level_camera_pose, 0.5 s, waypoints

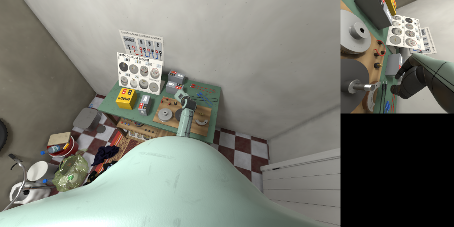R 109 799 609, 41 78 47, -69 -8 72, 11, tips 20 34 149, 20 77 150, 8 53 90, -13 49 80. Camera 930, 0 86 51, 100 0 0
R527700402541578547431492572011t500500500i500500500m500500500r500500500

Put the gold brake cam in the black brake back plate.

R511710411515572568405491530011r500500499
